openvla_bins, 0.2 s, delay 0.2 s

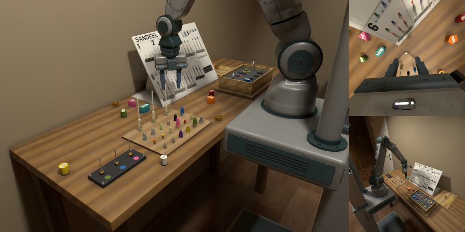R -13 -115 1049, 2 86 51, 99 -10 14, 46. Base. Camera 480, -3 -89 -46

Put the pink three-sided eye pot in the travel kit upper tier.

92 128 138 135 136 132 108 128 128 128
